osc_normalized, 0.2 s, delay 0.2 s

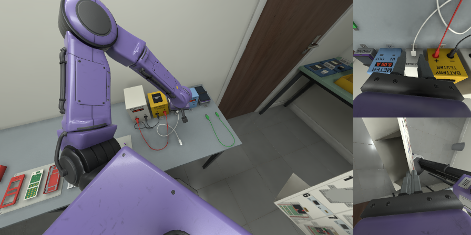R 376 -595 283, -47 17 -87, -81 30 50, 2. L 481 256 98, 31 23 -92, -60 80 0, 33. Base. Head 32 56. Camera 110 37 653, 47 30 -83, 53 -85 0

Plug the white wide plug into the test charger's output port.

[0.000, 0.000, 0.000, 0.000, 0.000, 0.000, 1.00, -0.037, -0.032, -0.001, 0.003, -0.003, -0.228, 0.31, 0.000, 0.000, 0.000, 0.000, 0.000]
